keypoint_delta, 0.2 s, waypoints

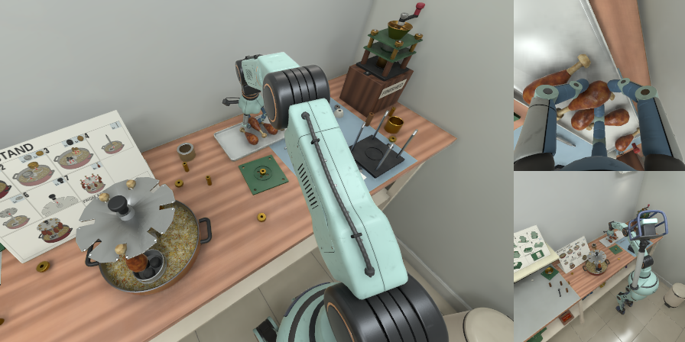R -20 622 746, 1 97 24, 44 -22 87, 36, tips 0 -26 146, 19 11 146, -25 14 146. Base. Head -32 52. Camera 670, 0 79 62, 100 0 0

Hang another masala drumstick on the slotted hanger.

R506473488509498492499510465t500510497i488493494m514493494 B500500500
